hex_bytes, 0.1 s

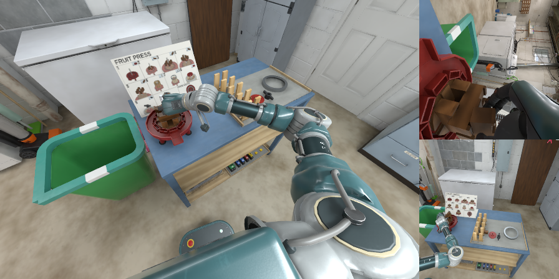R -167 427 468, -31 60 74, -93 -3 -37, 34, tips 14 22 124, 23 70 125, 6 71 126, -10 41 63, -21 40 57. Base. Head -18 55. Camera 593, 0 82 57, 100 0 0

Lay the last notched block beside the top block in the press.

75C808787800800800A61800800800800800800800800800800800800800800800800800800800800
